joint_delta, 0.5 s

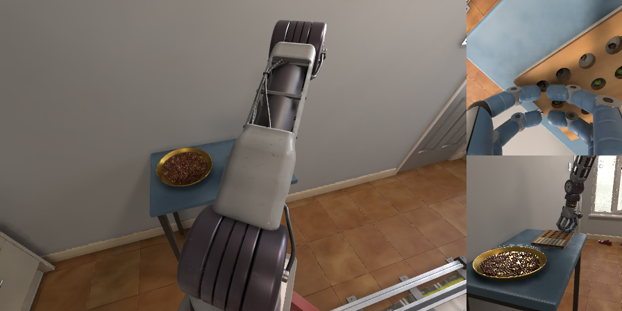R joints 89 60 93 2 15 -95, 230 -642 20, 1 -20 -98, 100 8 0, 6, tips 18 -11 130, 18 11 130, -18 11 130, -18 -11 131. Torso joints 527. Head -69 42. Camera 173 112 706, 27 -70 -67, -93 -36 0

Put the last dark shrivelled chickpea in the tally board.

R500462515497522503535t500481500i500519500m500519500r500481500
